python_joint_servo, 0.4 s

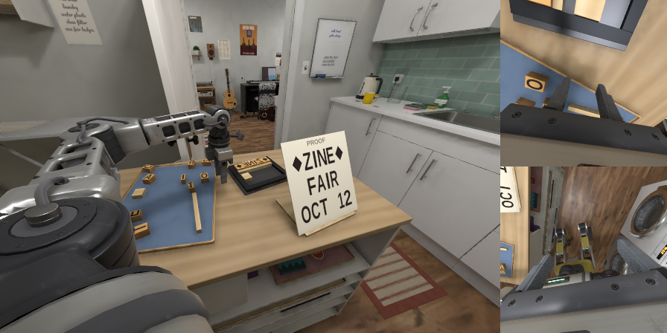R joints 164 32 -117 89 -31 110 -128, 300 -163 430, 0 0 -100, 0 -100 0, 110. L joints 80 84 -77 95 -91 96 -6, 377 484 72, -5 2 -100, -29 -96 0, 45. Torso joints 339. Base. Head 45 32. Camera 104 64 414, 60 60 -52, 71 -71 0
right.servo_j([2.865, 0.559, -2.047, 1.545, -0.532, 1.927, -2.232])
right.gripper.move(0.110)
left.servo_j([1.389, 1.464, -1.345, 1.659, -1.592, 1.668, -0.097])
left.gripper.move(0.045)
torso.move(0.339)
base.move(0.000, 0.000, 0.000)
head.move(0.785, 0.552)

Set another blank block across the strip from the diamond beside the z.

left.servo_j([1.403, 1.877, -1.419, 2.002, -1.538, 1.660, -0.145])
head.move(0.784, 0.552)
